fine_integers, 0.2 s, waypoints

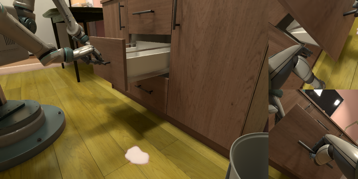R 504 99 381, 53 47 -71, 53 47 71, 0, tips 17 44 120, 22 54 121, 6 49 122, -13 51 120, -27 58 107. L 416 311 335, -1 0 -100, -98 -21 1, 93, tips 15 10 122, 21 -103 119, 4 -105 123, -13 -106 119, -28 -102 98. Camera 751 -608 533, -10 92 -38, 99 10 -3
50371,9879,38122,10821,24133,9942,0,1658,4377,12045,2194,5358,12077,565,4850,12179,-1274,5093,11976,-2739,5790,10733,41629,31104,33458,24422,-19647,-94,9310,1499,970,12203,2127,-10342,11905,403,-10495,12289,-1256,-10560,11937,-2828,-10154,9840

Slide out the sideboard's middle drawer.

49792,9388,38323,10862,24108,9950,0,2204,7863,9585,1913,3326,11143,491,3869,11622,-1140,4395,11670,-2758,5705,10735,41617,31099,33489,24429,-19648,-91,9310,1496,969,12203,2128,-10342,11905,403,-10495,12289,-1257,-10560,11937,-2828,-10154,9840
